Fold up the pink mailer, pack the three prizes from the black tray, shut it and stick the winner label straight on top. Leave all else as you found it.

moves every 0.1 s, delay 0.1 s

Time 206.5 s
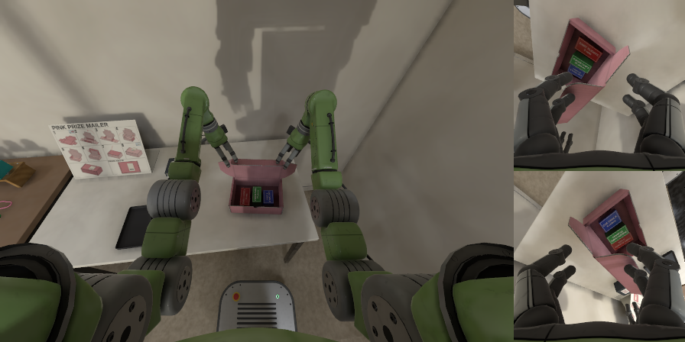C552 R533635374475597501443486419079t518452646i518548647m482548646r482452647e550602302 L470635377525597499450514586079t518548647i518453647m482453647r482547647e453592302 E500552

R500529499e499511494 L501529498500499501500
R499527497500504501500m500499501 L501527496499496500500
R498524494498509503500 L502525494498492497500
R498520492497512506500m500498501e501507496 L502521493497488493500m500502500e495520494
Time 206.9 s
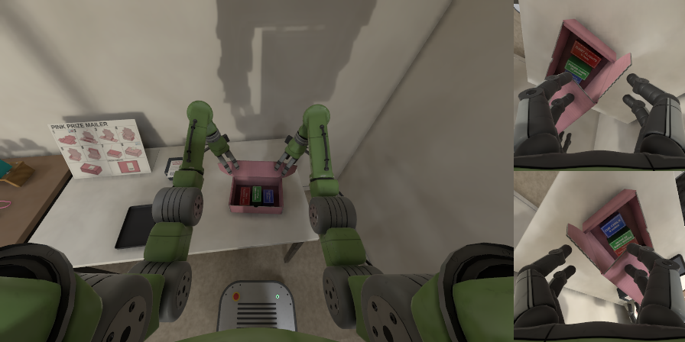C552 R533646373474597501440485421079t518452646i518548647m482549646r482452647e550607299 L470646376526597498447515583079t518548647i518453647m482451646r482547647e453599301 E500552

R498518491496515508500 L501518490495484492500
R496512488494522506500m500497500e503511486 L503512487493478495500m500502501
R493507485491527502500e498510487 L507507485491473500500m500502501
R488503484491527499500 L511503484491473503500t500498500
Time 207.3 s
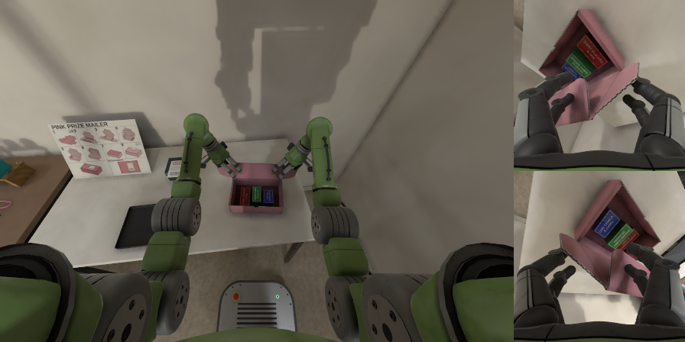C552 R531652369466594502423474442080t518451646i518548647m482548647r482452647e552612294 L471652372534594499428527564080t518549647i518453647m482451646r482547647e451605297 E500552

R486501485492524498500t500502501 L513502484492476503500
R486500486494516503500 L513500485494484497500
R487499488496509510500t501505501 L511498488496491490500t501496500
R488496493497506517500 L510495493497495484500t501495500
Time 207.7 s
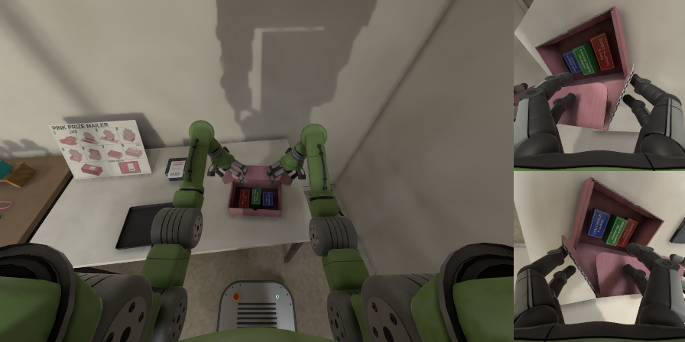C552 R526653364465594502411467468082t518449647i518548647m482546647r482452647e549614288 L476654366535593499414533538081t518550647i518453647m482453647r482547647e453606290 E500552

R488495498498505520500t501506500 L510493497497496480500t501495500
R488494502498505517500t501506500 L511494500496496483500t500495500
R488495503497505512500m500500501 L513496502496495488500r500491501
R489497504497503507500t500503500i500496500m500495500r500508501 L513498502497497493500i500505500m500504500r500490502e500503505
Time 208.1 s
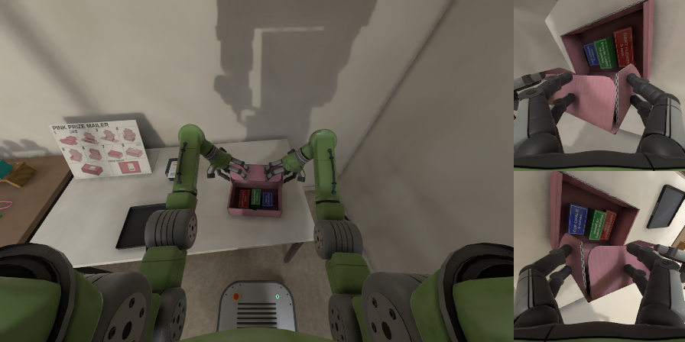C552 R521651363444583503419446477078t519453647i518548647m482547647r482445646e553615286 L481651365556583499421554530079t519548647i518453647m482453647r482559645e450606289 E500552

R489498503498501505500t499503500i500491500m500490500r500517502 L513499502498499496500t500493500i500510500m500509499r500483502
R490500502t499507500m500491499r500519502
L510502500
Lm500504500
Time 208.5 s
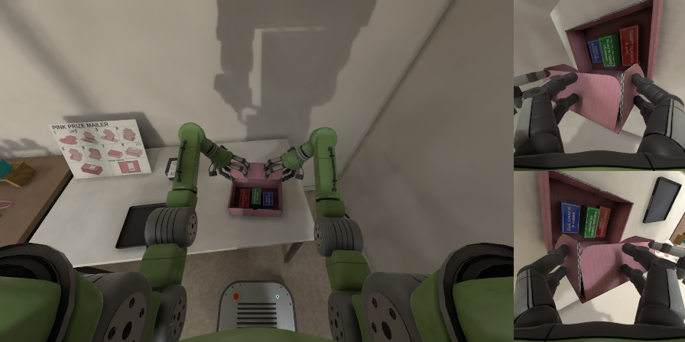C552 R520649365442582504419444481074t519450647i518540647m482542647r482439644e553614288 L482649367557582499421556526076t519553646i518461647m482459646r482563644e450605291 E500552

Rt500508500i500500499m500496500r500519502
R494501499t500506500i500504500m500499500r500516502 L507502499499501496500t499490500i500497500m500501500r500483503
R504500498499500506500t500505500i500505500m500501500r500515502 L496501500498501494500t499491500i500496500m500499500r500484503
R515499496499502508500t499504500i500505500m500502500r500514502 L485500500498501492500t499493501i500495500m500498500r500486503
R517498493498504509500i500504500m500502500r500510502 L483499497497499491500i500496500m500498500r500490502
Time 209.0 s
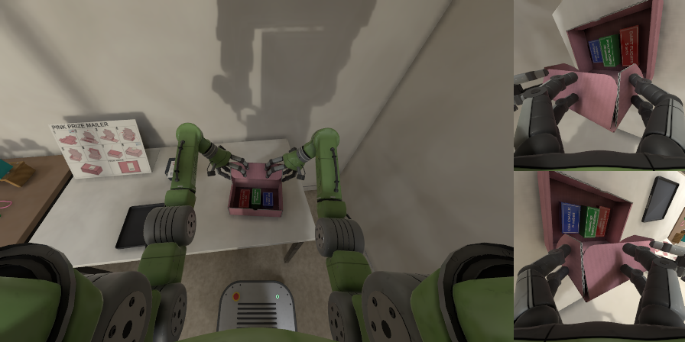C552 R522649364440580504421441482074t519452647i518543647m482543647r482444645e553614287 L480649367560580498423559525072t519548646i518460647m482457646r482557646e449605291 E500552

R512496492496505509500r500503501 L488497494496496492500i500496500m500499500
R500497493495504506500t501500500i500502500m499500500r500501500 L499498493495495495500t501500500r500499500
R490498496496503503500i500502500 L509498495496496497500r500501500
R485500498498502501500 L514499496498498499500i500498500
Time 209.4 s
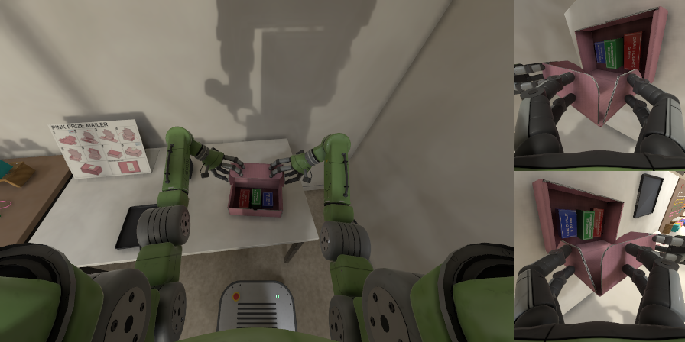C552 R524648362432573504427433491078t518452646i518546647m482545646r482451647e556615284 L477648365568574497428567517076t518548647i518456647m482454646r482551647e445605290 E500552

R486501499499501499500r500500501 L515500497499500501500t500499500
R487501499500500498500t499500500m500503500r500504501 L514501497500501502500i500499500
R488501499t499500500r500506501 L512502498i500498500m500498501r500490501
Rr500508501 L508502499r500487501
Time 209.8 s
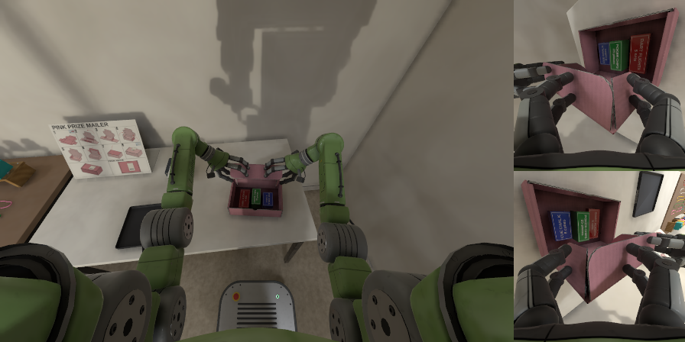C552 R520648362434575505425434493078t519452646i518547647m482546646r482447646e554615284 L482648364566575497426566516077t519547647i518455647m482454646r482557646e448605290 E500552

R496501500500499500500r500509501 L504501499500501500500r500485501
Rm500501500r500510501 Lm500499500r500485501
R498500499r500511501 Lr500485501
R500499499500500500500r500511501 L500499499500500500500r500485501
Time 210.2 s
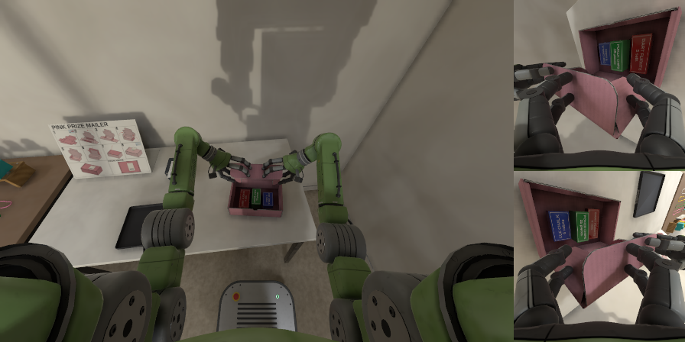C552 R518648362434575504425435493078t518452646i518547647m482549646r482448646e554615283 L483648364566575497426566516078t519547647i518453647m482451647r482552646e448605289 E500552

Rm500499501r500511500 Lm500501500r500486500
Rr500510500 Lm500502500
Lm500503500
Rm500497500r500509500 Lr500493500
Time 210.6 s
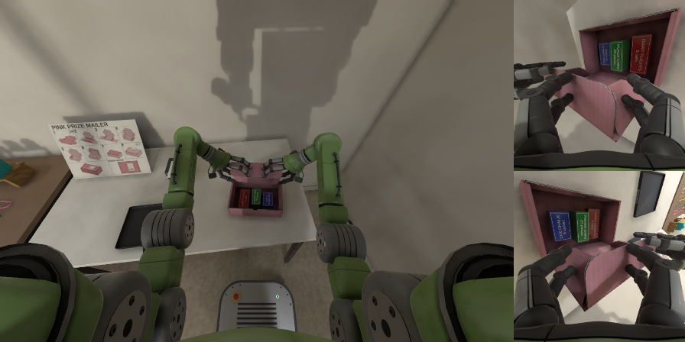C552 R519648362435575504424435493078t518452646i518547647m482550647r482452647e554615283 L483648364566575497426566515078t519547647i518453647m482450647r482544647e448605289 E500552

Lm500503500r500494500
Rm500497500 Lm500504500r500495500
Rm500496500
Lr500496500
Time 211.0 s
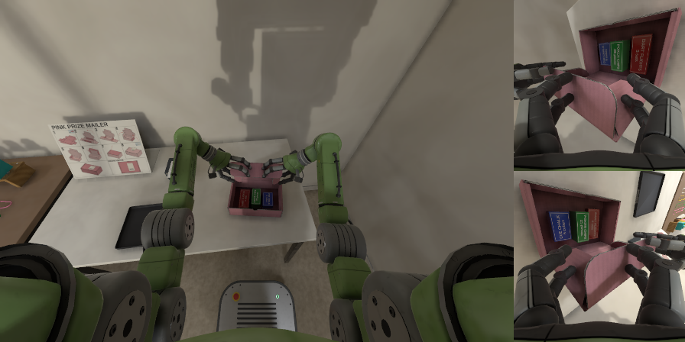C552 R519648362434575504425435493078t518452646i518547647m482549647r482453647e554615283 L483648364566575497426566515078t519548647i518453647m482451646r482544647e448605289 E500552

R505500500502497500500 L495500500502502500500r500497500
R514500500505494500500m500496500 L486500502505506499500m500504500
R519500502507490500500r500506500 L481501504507510499500r500499500
R518500504508486500500m500496500r500504500 L482500506508513500500
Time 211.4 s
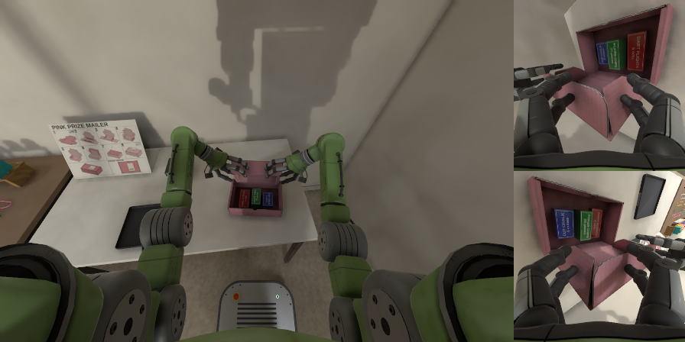C552 R522648362434575504425435486078t518452646i518547647m482548647r482457647e555615284 L479648365566575496428565523078t519548647i518453647m482453646r482543647e447605290 E500552

R515500506509483500500r500501500 L485500507509516500500r500501500
R511499508508481499500r500499500 L490500508508519500500r500502500
R507499510507484499500r500498500 L494499511507516500500m500502501r500503500
R503498514505490501500r500497500 L498498515505510498500r500503500
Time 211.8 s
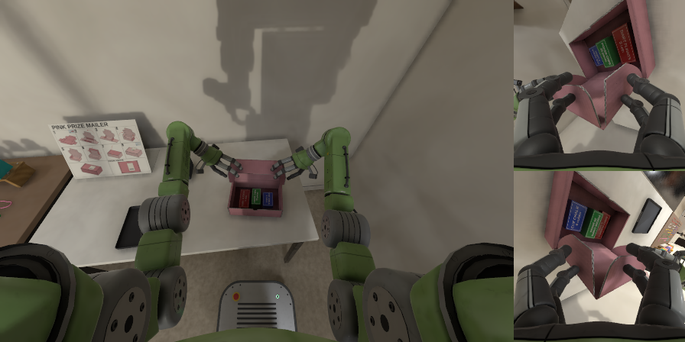C552 R528648365434575496432438460078t518452646i518547647m482546647r482458647e558612291 L474648368565575489437562547078t519548647i518453647m482453646r482544647e444603297 E500552

R501498512503495502500m500499500r500495500 L501498512503505498500r500503500
R500498506 L501498505
R500498500501500500500 L500498500501500500500
Rm500499500r500498500 L500499498m500502500
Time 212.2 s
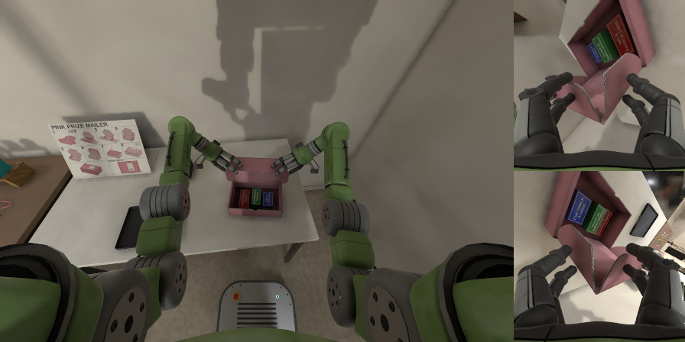C552 R529648369433574494437439453078t518452646i518547647m482546647r482454647e559610297 L474648372566574487442561554078t519548647i518453647m482453647r482547647e443600303 E500552

Rm500501500
R500500499
hold
R500500499m500501500 L501501499
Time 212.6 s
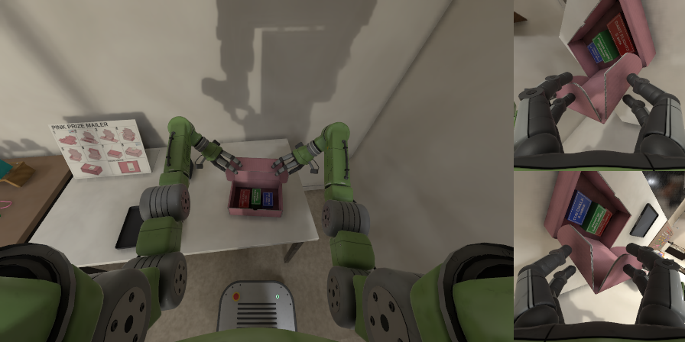C552 R529648369433574494437439452078t518452646i518547647m482547646r482453647e559610297 L474648373566574487442561554078t519547647i518453647m482453647r482547647e443601304 E500552

R500500498 Lm500502499
hold
hold
L500499499m500501500
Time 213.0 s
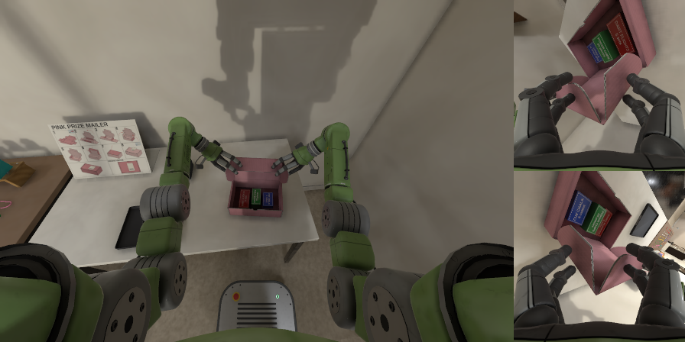C552 R529648369433574494436439453078t518452646i518547647m482547646r482453647e559610297 L474648372566574487442561554078t519547647i518453647m482453646r482547647e443601303 E500552

R500499501499500500500 L500499501499500500500
R501498508493500502500 L500498509493500499500
R502497515487501503500 L500497517487501499500
R498497514489500501500 L504497514489501501500
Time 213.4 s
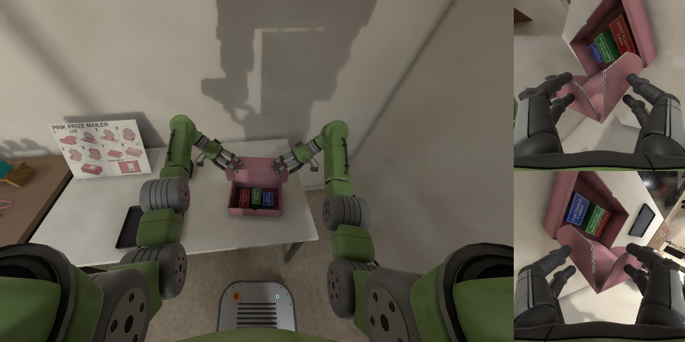C552 R529648372432572489438435457078t518452646i518547647m482548646r482453647e559608301 L474648376567572482443565550079t519547647i518453647m482452646r482547647e443598309 E500552

R491499505495499498500 L510498504495501503500
R488499495500498495500 L513499494500501505500m500502501
R488497490502498494500 L512497489503501506500
R487498489502499496500 L512498488503502504500
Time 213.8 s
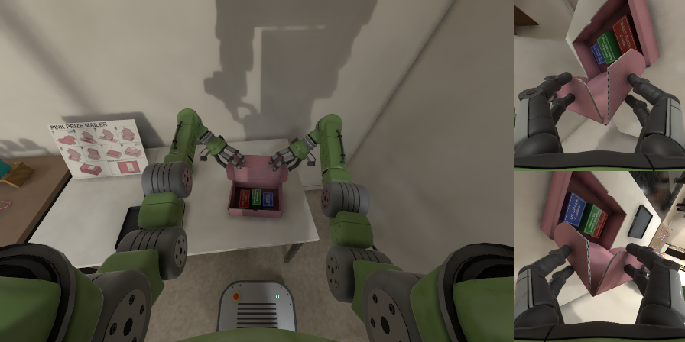C552 R526647372435574483436434461079t518452646i518547647m482548646r482449646e558602306 L477648376563574475441566546080t519548647i518452647m482453646r482551646e445591314 E500552

R488500491503499497500r500505500 L511500490503502503500m500501500r500496500
R490501495503498498500t500502500r500505500 L510501493503501502500m500499500r500499500
R491501496502498498500r500505500 L509501495502501502500t499498500
R493500497t500503500r500505500 L506500496501501501500t499497500
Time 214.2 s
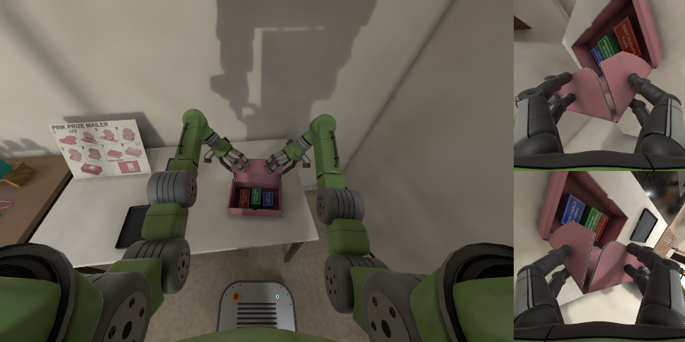C552 R522648371439578484433439457080t519451646i518547647m482548646r482451646e555604304 L481648373559578477439561550081t519549647i518452647m482453647r482548646e448594311 E500552

Rr500505500
hold
Rt500503501r500505501 Lt499496500
hold
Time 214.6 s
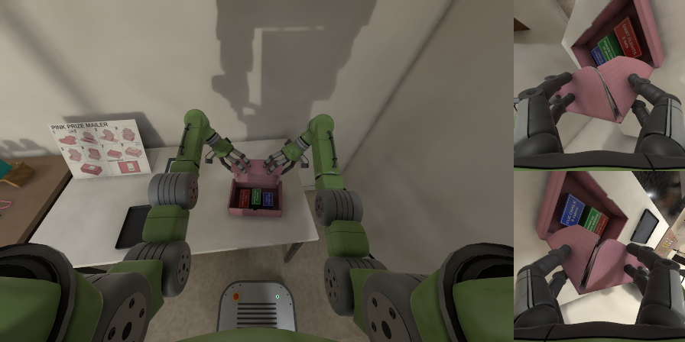C552 R521648370440578484433440457079t519452646i518547647m482548646r482451646e554604302 L482648373558578477439560551081t518549647i518452647m482452647r482548646e449595309 E500552

Rr500505501 Lr500499500
Rt499503500 L501499499t500495500
Rr500505500 L501499499501500500500
R499501494504500500500t499503500 L501501494505500500500
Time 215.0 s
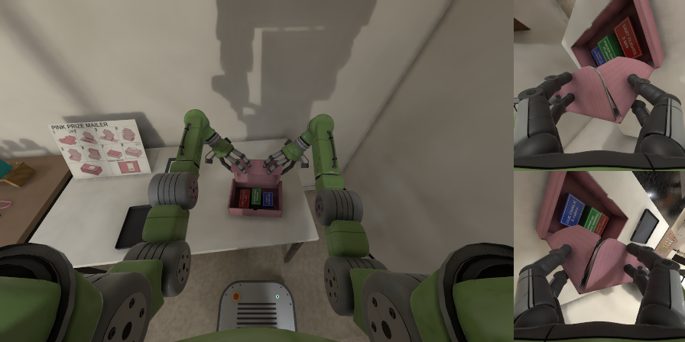C552 R521648370440578484433440457079t519452647i518547647m482548646r482452647e554604302 L482648373558578477439560551080t518548646i518452647m482452647r482548646e449595309 E500552

R497504485512500499500e499509492 L502504485512500500500m500501500e502528469
R496506477516499497500e495530461 L502506477516501501500e501521477
R496507473517497495500r500503500 L501507473517503503500
R497509474515496493500 L501510473517504505500m500501500
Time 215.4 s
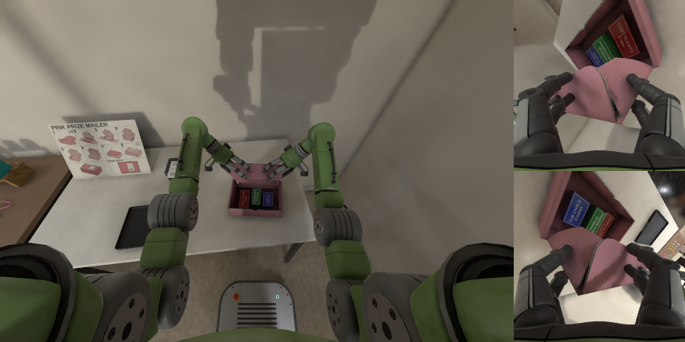C552 R520650364443582498431451447077t518453647i518547647m482548646r482454647e553611292 L482650367557582490439550561078t518547646i518452647m482452647r482547646e450602298 E500552

R496511476514495491500r500503500 L501512475515504508500
R497514477513496489500t500501499m500499500r500502500 L501514477514504510500
R498516477513497487500 L500517478514503512500
R499518478513499487500 L499518479515501512500m500502500
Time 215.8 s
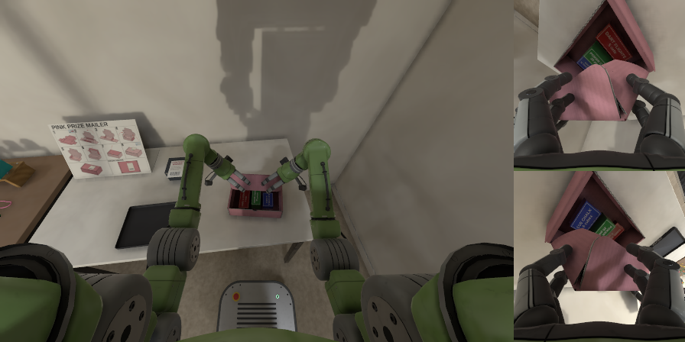C552 R519655355456589513429474435078t518453647i518547647m482548646r482454646e550622276 L482655358545589507437526573078t518546647i518452647m482452646r482548646e452612279 E500552

R500520480513500488500 L498519480515499510500t500498500
R501520483514501491500 L498519483515498508500t500499500
R501520485514502493500r500500501 L498520486516498506500
R501520487514502495500r500499500 L498520488516498503500
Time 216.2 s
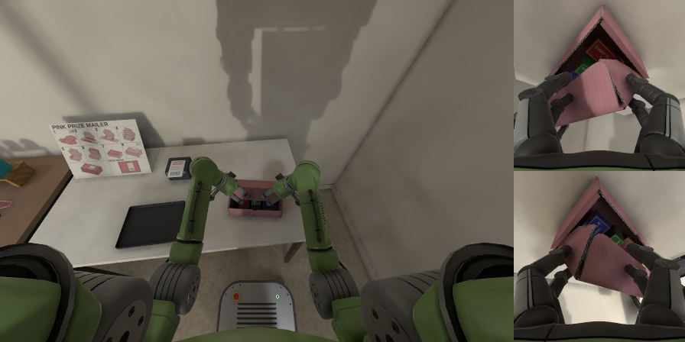C552 R520663348470590532426500432078t519453646i518547647m482549646r482455647e549631259 L481664351533590528435501576077t519546647i518452647m482450646r482547646e453622261 E500552

R501520490515501497500t499502501 L498519490515499502500t499500500m500505501
R501518492514501498500m500497501 L498518492514499501500t500501500m500506501r500500501
R501516494512501499500t500500501m500496501r500499500 L498516494513499500500t500502500m500507501
R500512496509500500500 L498512496510499499500
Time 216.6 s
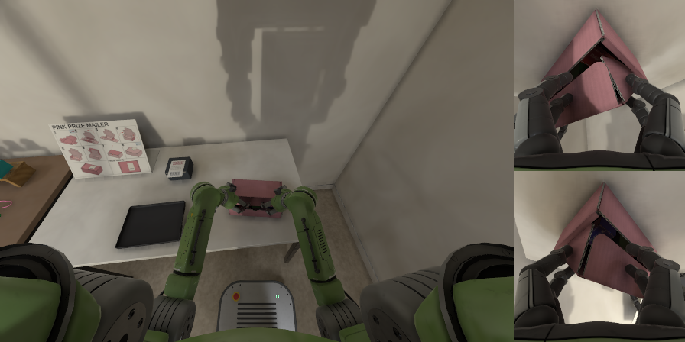C552 R520671345475583550426517435077t518454647i518547647m482550647r482454647e552637243 L480671348531583547434483573078t518546647i518452647m482450646r482548647e452629245 E500552

Rt501499500m500495500 Lt500501500m500507501
R500502500501501500500 Lm500507500r500499500
Rm500496500 Lm500507500
R501500500m500496500 Lm500507500
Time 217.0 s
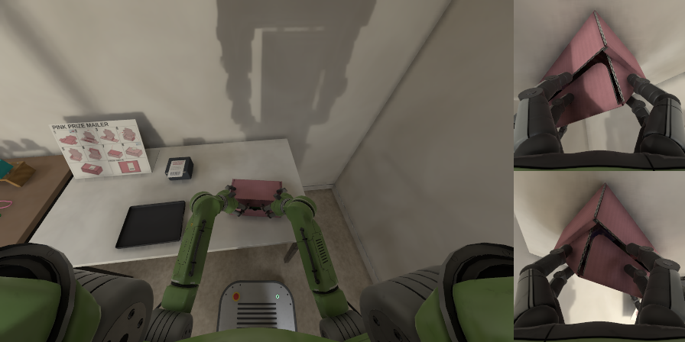C552 R520673345475580555426521436078t519453647i518547647m482548647r482453647e553638237 L480673347531579552434478572080t519548647i518452647m482452647r482548647e451630238 E500552

Lm500507500
R500500500499500500500 L500500500499500500500
R500500498495499499500 L500501498495501502500t500499500r500498499
R501501496490498497500 L499501497490502504500
R501501495487498496500 L498501496487503505500
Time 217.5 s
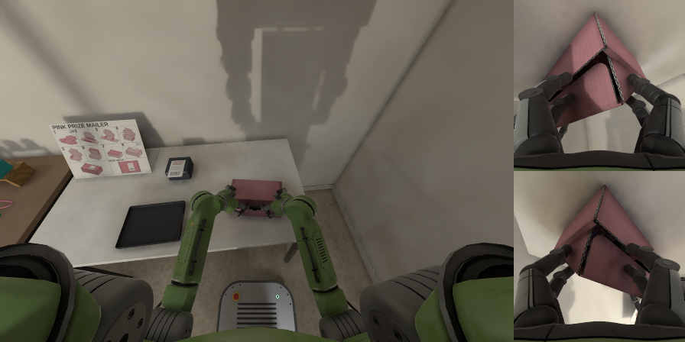C552 R520673344476581553427520435078t519453647i518547647m482546647r482452647e553638238 L480673347530581550435479573080t519548647i518452647m482453647r482549647e451630240 E500552

R501501495485498496500 L497500496486503505500r500496500
R500501495479498496500m500499500 L499501496480502507500
R500501496473499494500r500503500 L500501497473501510500m500504500r500495500
R499500500469499492500m500501500 L501500499469500512500
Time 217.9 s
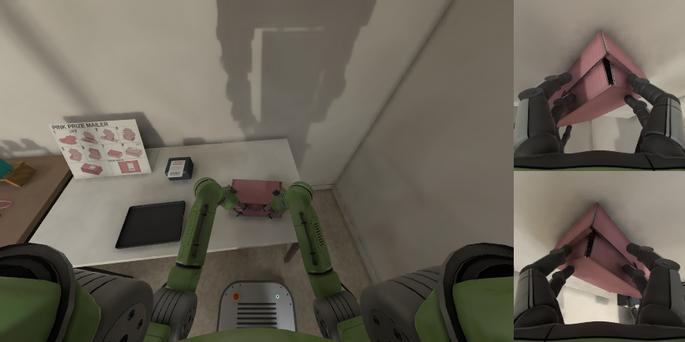C552 R520674341480593531430508429078t519453647i518547647m482545647r482450646e550635249 L479674345524593529439491579079t519547647i518452647m482455647r482550646e452627251 E500552

R499501503467499491500m500502500 L501501502469501513500m500501500r500495501
R500500503470498492500 L501501503472503511500m500497500r500496501
R501501502475496494500m500502500 L500501502476504509500m500496500
R501502500485497497500 L500502499485503505500m500496500
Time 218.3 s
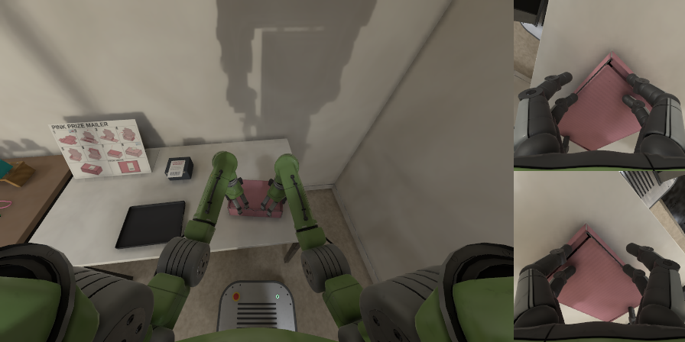C552 R520675340491599486430484430078t519453647i518547647m482546647r482453646e544623274 L479675344507599486440516579079t519547647i518452647m482457647r482546646e458615277 E500552

R501503497e497491512 L500504497494501502500r500499501
R500505495r500499501e499498502 Lr500500501
Rr500499501e500501501 Lm500499500r500500501
Rr500499501 L499506496r500500501
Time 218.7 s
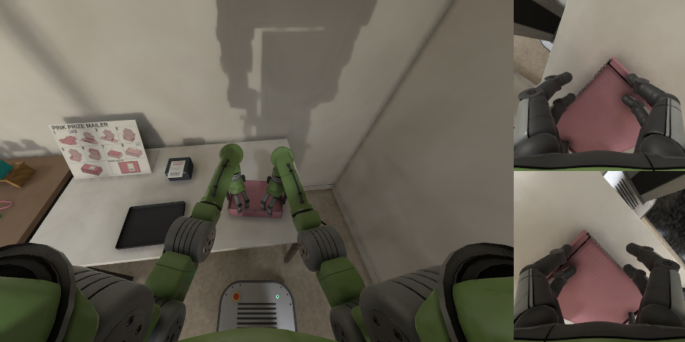C552 R521675341494596474432477431078t519453647i518547647m482547647r482453646e542618282 L479675344502597474441522578079t519547647i518452647m482453647r482546646e461611285 E500552

R501505498498500500500 Lr500500501
Lr500501501
hold
Rt500501500i500499500m500499500r500502501 L499505497t500498500i500502500m500501500r500498501
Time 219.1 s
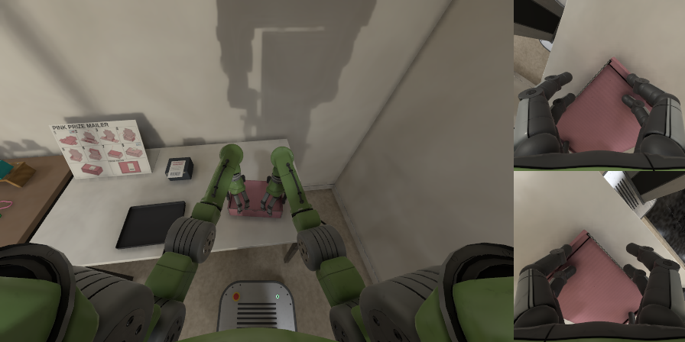C552 R521675341495596474432477430078t519453647i518547647m482547647r482453646e542618283 L479675344502597474441522578079t519547647i518452647m482453647r482545646e461611285 E500552

R500497497499499500500t500506500i500493500m500493500r500508501 L501493503t500493500i500507500m500507500r500492501
R501486497500497501500t500511500i500488500m500488500r500512501 L502478511t500488500i500512500m500512500r500488500
R502473500506491504500t500511500i500488500m500488500r500512500e503485492 L493469524500498500500t500488500i500512500m500512500r500488500e502488512
R504468502511484507500t500511500i500488500m500488500r500512500 L481470533502495501500t500488500i500512500m500512500r500488500
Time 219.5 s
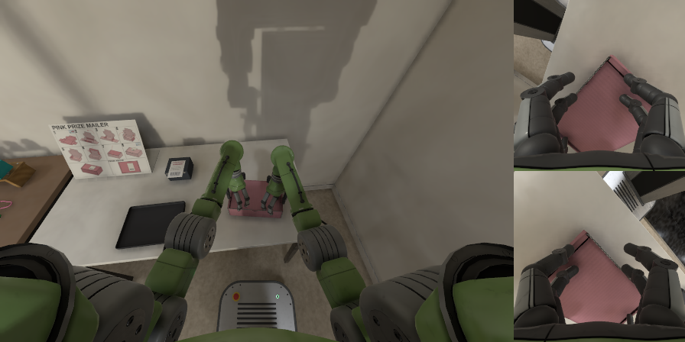C552 R521672340495596474433477429067t519459647i518542647m482541647r482460647e542616281 L479671346502596473441523578066t519541647i518458647m482459647r482539647e461608288 E500552

R508474510515479508500t500512500i500488500m500488500r500512500e507500489 L468482536508484504500t500489500i500512500m500512500r500495500e490489520
R513484520517477508500t500513500i500488500m500487500r500513500e507510496 L457495536515471507500t500495500i500505500m500505500r500494500e492495506
R516493526517476506500t500513500i500488500m500487500r500513500 L453504533519463506500t500496500i500505500m500505500r500496500
R516497529518477504500t500512500i500488500m500488500r500511500 L455505530521460504500t500496499i500505499m500505499r500493499
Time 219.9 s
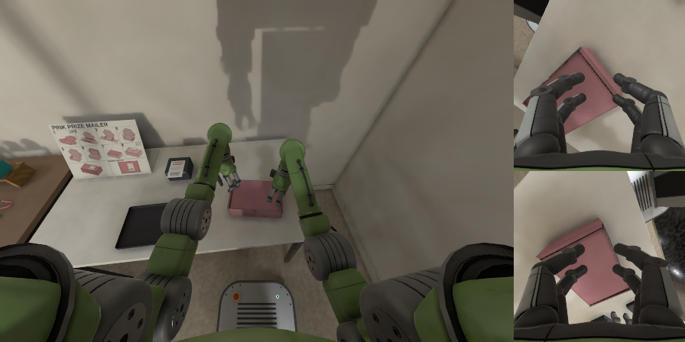C552 R524661346488599493459488410037t519474647i518527647m482527647r482474647e545615276 L466662362501599484423511563040t519527647i518471647m482472647r482529647e457603295 E500552

R515498527514483503500t500507500i500494500m500494500r500506500 L457504527522459502500t500499500i500501500m500502500r500498500
R514499523509489501500t500504499i500494499m500495499r500504499 L458504525522459499500i500501500m500501500
R512499519505494500500i500497500 L458504523522460495500t500501500
R510499516m500498500 L457505522523460493500
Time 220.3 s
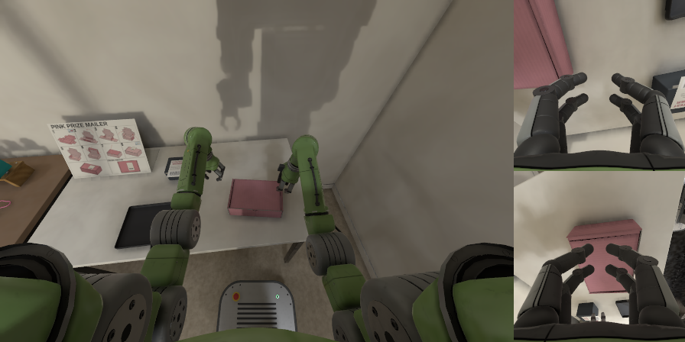C552 R531660358483598508485506401016t519485647i518517647m482517647r482484647e548620279 L447664376500599515400498509035t519525647i518474646m482474647r482525647e450609289 E500552

R506500510r500501500 L455505520523461490500
R502500503i500499500 L454505519523462486500
L452505515524463483500
L450505510524465481500
